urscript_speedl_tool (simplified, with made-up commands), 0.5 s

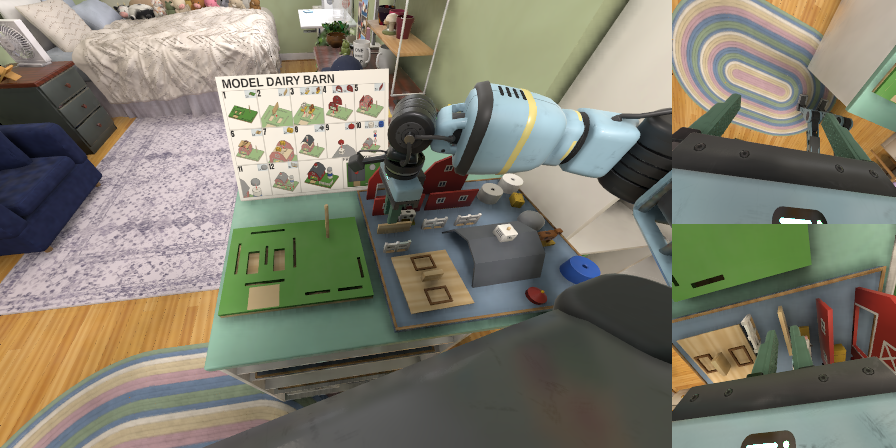R 122 399 365, 1 100 0, -13 0 99, 18. L -464 272 66, 0 100 0, 95 0 31, 110. Base. Head -18 50. Camera 478, 0 77 64, 100 0 0

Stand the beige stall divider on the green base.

right: speedl(in_tool([0.000, -0.001, 0.024, 0.00, 0.00, 0.00]), a=5)
right: rq_move(213)
left: speedl(in_tool([0.000, 0.000, 0.000, 0.00, 0.00, 0.00]), a=5)
left: rq_move(0)
set_base([0.000, 0.000, 0.000])
set_head([0.00, 0.00])
